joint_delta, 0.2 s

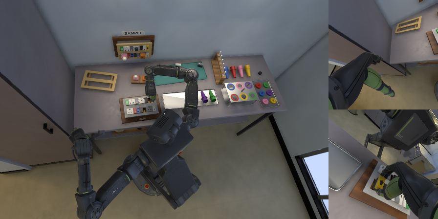R joints 105 45 -98 95 137 -99 -99, 380 -183 108, 1 -1 -100, -88 47 -1, 39, tips 14 19 125, 23 73 126, 6 74 126, -10 43 56, -22 41 51. L joints 34 116 11 118 116 -84 30, 303 358 305, 0 0 -100, -100 0 0, 96, tips 15 12 123, 21 -106 124, 4 -106 125, -13 -107 122, -28 -104 102. Torso joints 334. Base. Camera -131 301 1377, 26 -35 -90, -63 -77 11

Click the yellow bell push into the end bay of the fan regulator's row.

R498498499500500498503485t505547480i497473492m499475490r500500500l500500500 B500500500
